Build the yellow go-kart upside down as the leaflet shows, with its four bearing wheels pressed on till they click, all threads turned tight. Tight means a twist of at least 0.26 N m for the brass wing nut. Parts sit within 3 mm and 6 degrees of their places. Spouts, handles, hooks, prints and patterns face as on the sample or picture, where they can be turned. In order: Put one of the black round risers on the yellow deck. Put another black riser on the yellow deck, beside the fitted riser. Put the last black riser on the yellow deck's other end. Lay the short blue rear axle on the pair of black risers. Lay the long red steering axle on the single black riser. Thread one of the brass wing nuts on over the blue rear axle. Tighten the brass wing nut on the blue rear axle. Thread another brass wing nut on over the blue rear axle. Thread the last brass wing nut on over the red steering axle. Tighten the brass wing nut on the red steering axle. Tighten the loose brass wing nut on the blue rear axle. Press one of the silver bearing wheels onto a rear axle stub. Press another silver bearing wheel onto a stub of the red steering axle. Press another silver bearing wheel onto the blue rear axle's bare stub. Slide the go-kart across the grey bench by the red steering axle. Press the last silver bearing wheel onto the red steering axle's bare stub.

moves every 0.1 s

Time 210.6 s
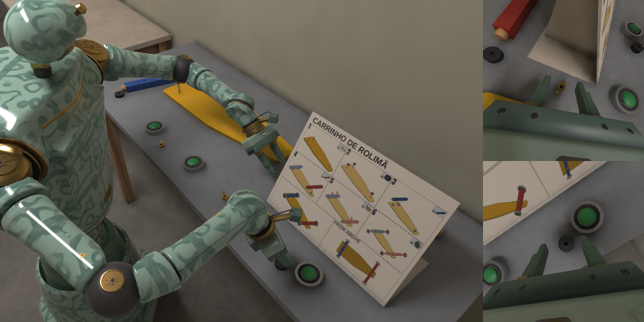C542 R529704383543589514532500405060e449652330 L532702458555569453435500424046e452660536

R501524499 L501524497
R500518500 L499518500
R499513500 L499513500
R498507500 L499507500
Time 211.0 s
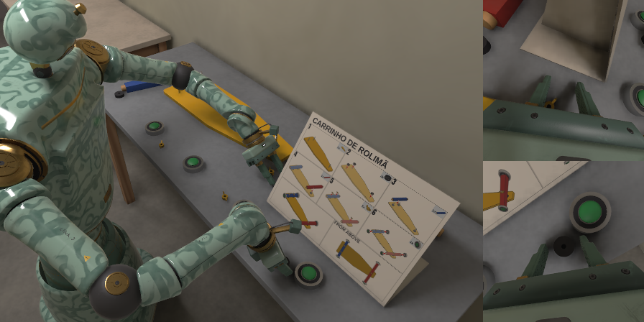C542 R530713383543589514532500405060e449656332 L533711458554569452434500425046e451664534

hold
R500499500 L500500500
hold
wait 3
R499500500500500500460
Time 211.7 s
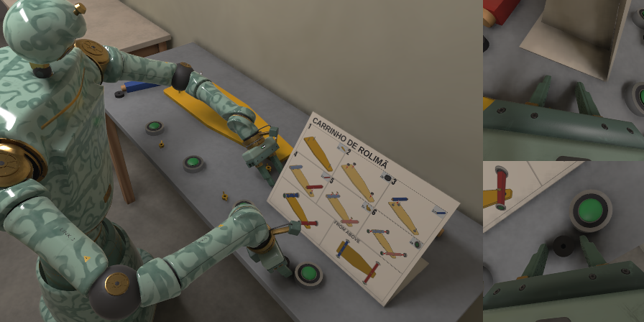C542 R530713383543589514532500405060e449656332 L533711458554569452434500425046e451665534

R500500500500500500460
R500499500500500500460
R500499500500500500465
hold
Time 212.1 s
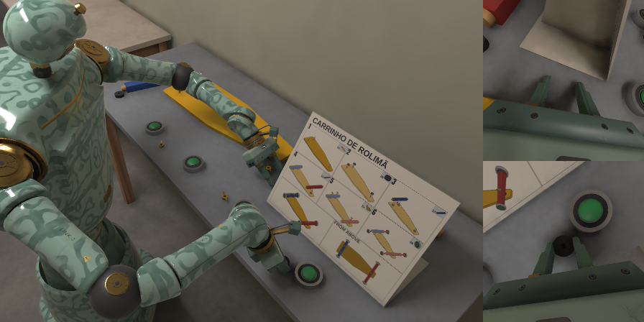C542 R530713382543589514532500405034e449656332 L533711458554569452434500425046e451665534

hold
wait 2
R499490500 L499490500500500500514
R499481501 L497479501501499501500
R499477506500501500500 L491474502502497502500
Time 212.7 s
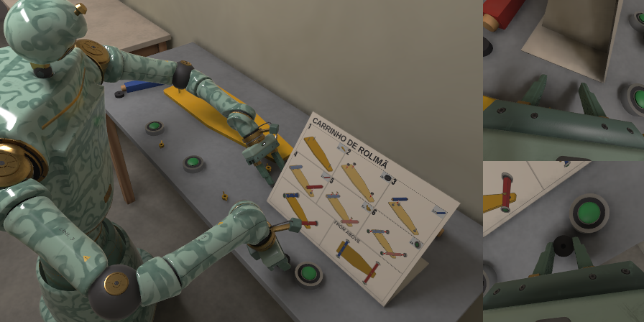C542 R530710383543589514532500405034e449654331 L532707458554570453435500424060e451662535

R498477511499503500500 L483476502504496505500
R497475519499504500500 L472476503506493509500
R495474526500505500500 L464475505508491511500
R495476528500506500500 L461476506509491512500
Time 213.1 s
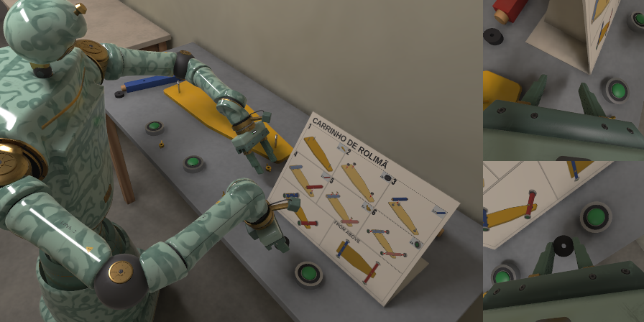C542 R529699390544589511526499403034e453650334 L521697459550579464443500418060e452655538

R496479526500506500500 L462479506509491512500
R497484521500505500500 L470484504507493509500
R497489515500503500500 L479489502504496507500
R498494508500502500500 L489494501502498504500
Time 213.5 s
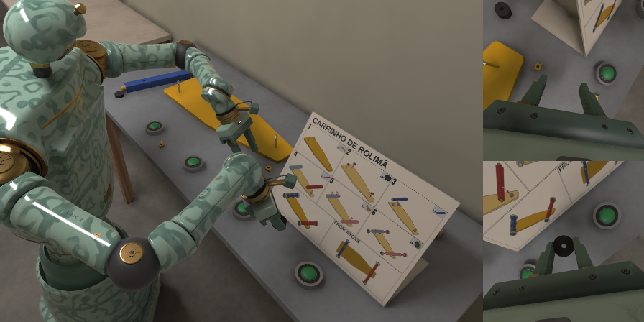C542 R527692400545589508519499402034e457646340 L509690461542588477451500413060e454647539

L496498500501499502500
hold
hold
hold
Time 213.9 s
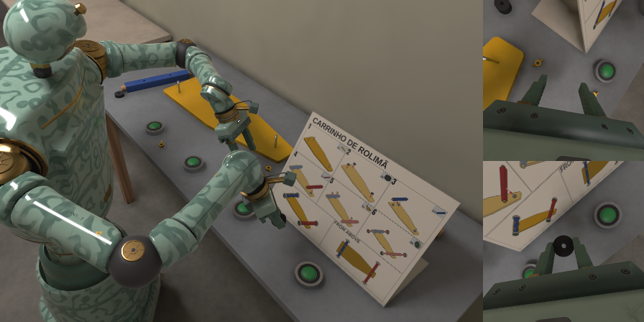C542 R527692400545589508518499402034e457645340 L508689461541589478452500412060e455646539

B500500504
B499501512
B498502521
B497503530
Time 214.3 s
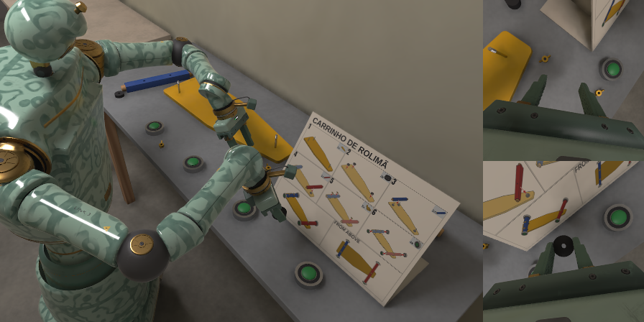C542 R528692408544589510523499403034e460646344 L506689468542589480456500410060e451646542

L499499501 B496503538
B495504545
B494505552
B494505559
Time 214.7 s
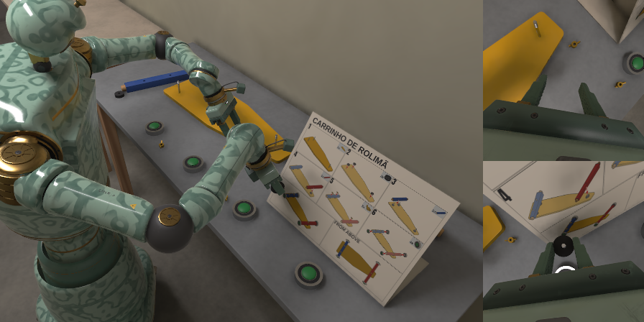C542 R528692433542589516536499407034e469646359 L498689489544589486469500405060e434646554

B493505565
B492506570
B492507574
B492507578
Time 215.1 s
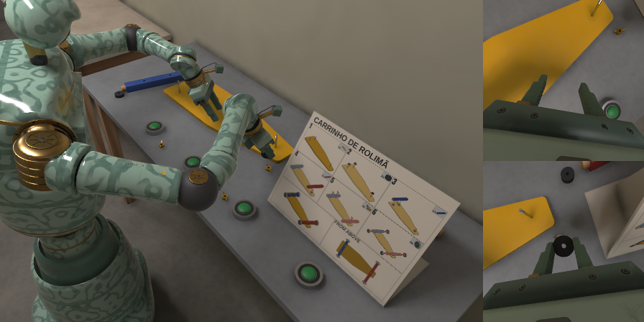C542 R522692470538589525555499417034e479646384 L480689519546589496490500400060e405646568

B491507581
B491507582
B491507583
B491507583
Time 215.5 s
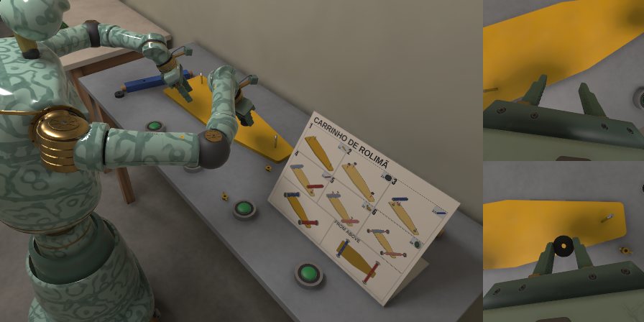C542 R504692511531589533574499433034e485645416 L451689547546589507515500401060e367646576

B491507581
B491506579
B492506576
B492506573
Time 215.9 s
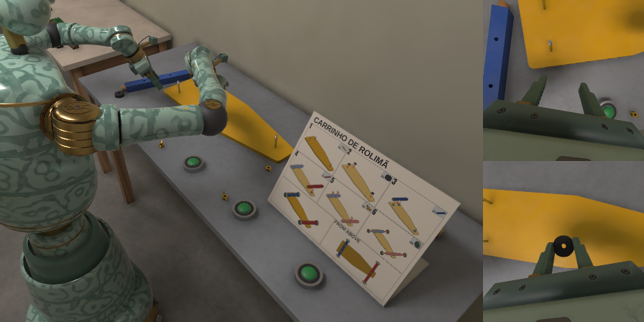C542 R479692543522589539588499452034e482645447 L419689566543588518538500407060e330646575

B493506568
B493505562
B494505556
B495504549
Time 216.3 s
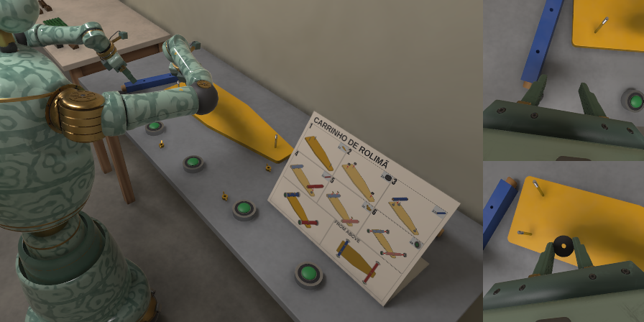C542 R455692564515589543595499469034e475645471 L392689576539588525554500416060e301646567

B496504541
B497503534
B497502526
B498502517
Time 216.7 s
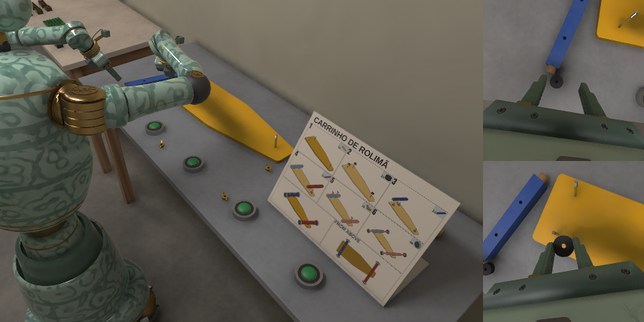C542 R441692573511589544598499478034e469645484 L377689579536589529562500421060e286646561

B499501508
hold
hold
hold
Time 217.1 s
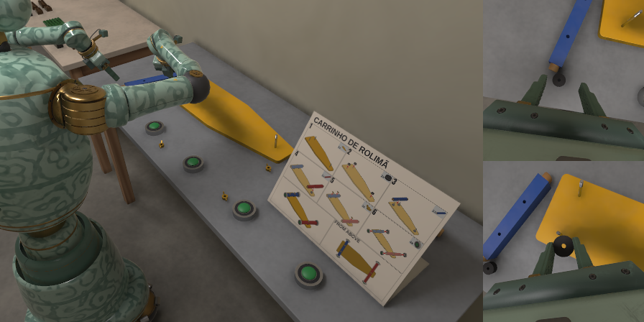C542 R440692574510589544598499479034e468646486 L376689579536589529562500422060e284646560

hold
R499501508
R498504516500499500500
R498504518
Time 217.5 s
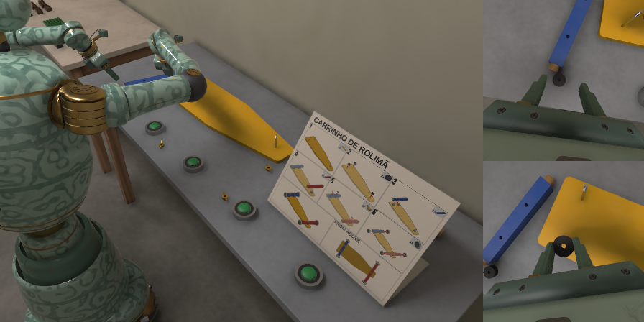C542 R439693578510589544598499480034e465646488 L376689579536589529562500422060e284646560

R498503515
hold
R500499502
R500499500
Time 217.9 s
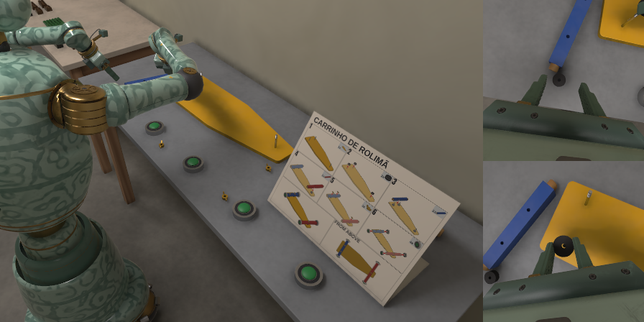C542 R439694581510589544598499480034e462646491 L376689579536589529562500422060e284646560

hold
hold
R500501499
R500503499
R500505499
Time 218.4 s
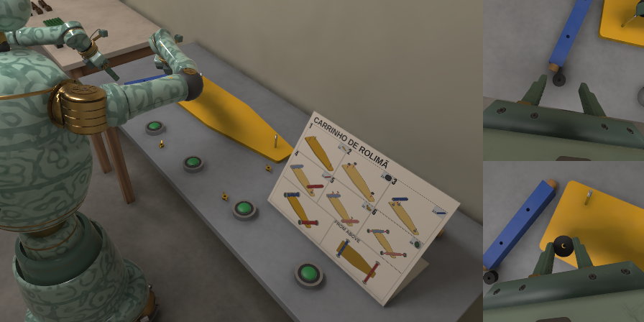C542 R439695581510589544598499480034e462647491 L376689579536589529562500422060e284646560

R500505499500499500500
R500505499
R500503499
hold
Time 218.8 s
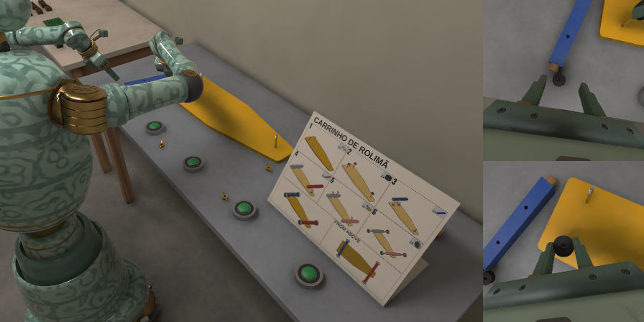C542 R439697581509589544598499481034e462648490 L376689579536589529562500422060e284646560

hold
R500507500 L501512501
R500516500 L501525503
R500521500 L501533505
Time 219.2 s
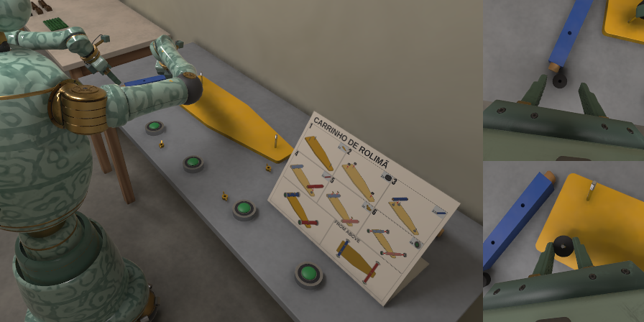C542 R439702581509589544598499481034e462650490 L376696580536589529562500422060e284649560

R499519500 L501534505
R499515499 L501530502
R500511499 L500524500
R500508499 L500518500
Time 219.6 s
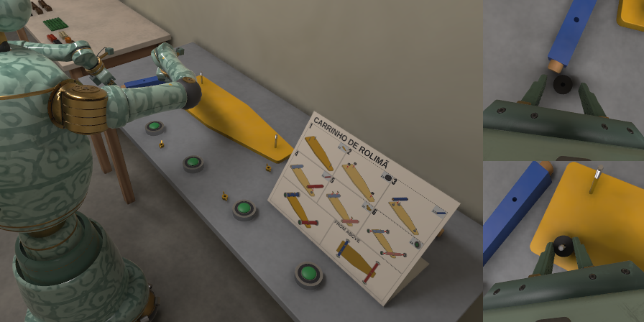C542 R439708581509589544598499481034e461654490 L376709581536589529562500422060e285656558

R500507499 L500513499
R500504499 L500507499
L499502500
R500499500 L499500500500499500500
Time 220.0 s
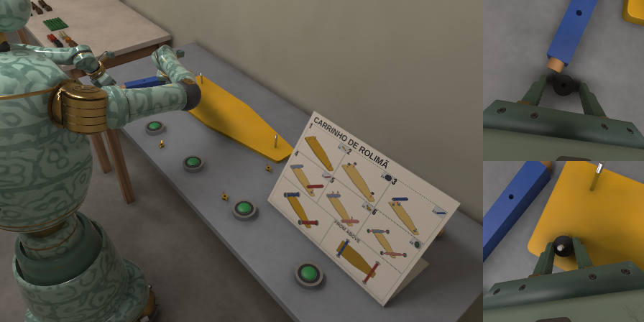C542 R439710581509589544598499481034e460655490 L376712581536589529563500422060e285658557

hold
L500499499
L500499499500500500460
L500499499500500500460
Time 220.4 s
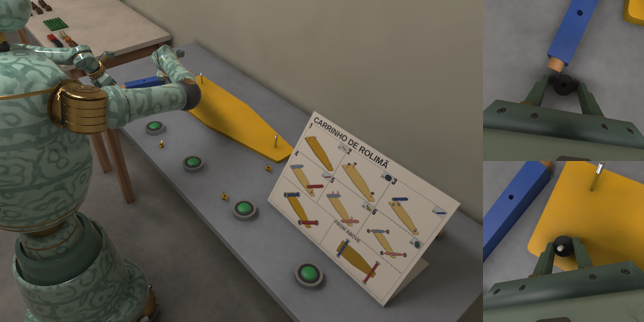C542 R439710581509589544598499481034e460655490 L376712581536589529563500422039e285658557

L500499499500500500460
L500499500500500500490
L500499500500500500490
L500499499500500499490
hold
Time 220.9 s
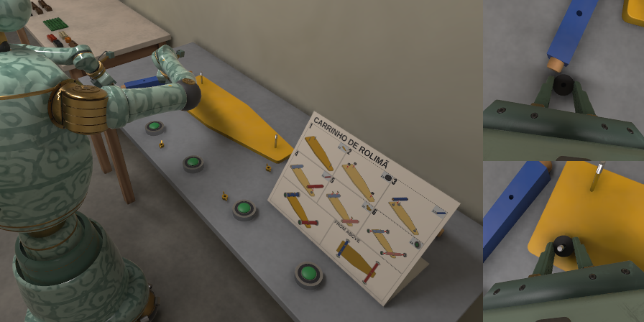C542 R439710581509589544598499481034e460655490 L377712581536588529563500422035e285658557

hold
L500500500
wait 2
L500490499
L500480499
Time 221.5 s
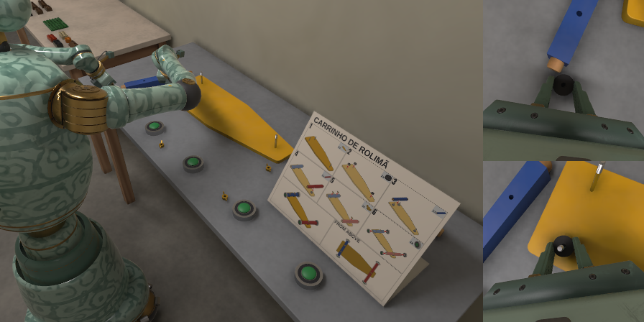C542 R439710581509589544598499481034e460655490 L377710581537588529563500422035e285657557

L499473500
L500471500
L500468500
L500467500
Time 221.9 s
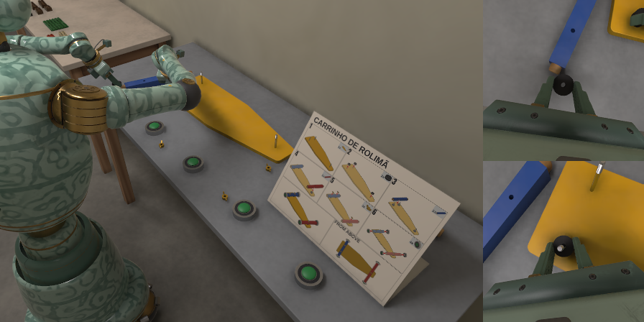C542 R439710581509589544598499481034e460655490 L377698581537588530563500422035e284651559

L500472499
L499480499
L499489500
hold
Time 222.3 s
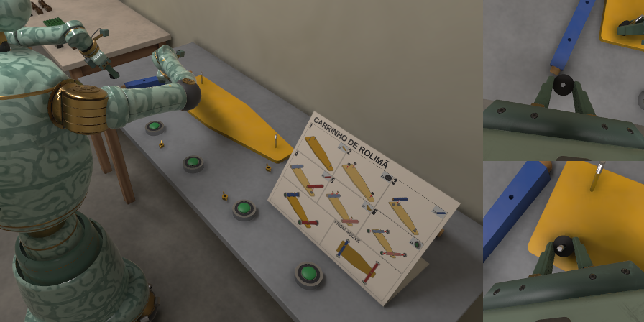C542 R439710581509589544598499481034e460655490 L376689581537588529563500422035e284647560

hold
hold
hold
R492499492
R485499484e507498494
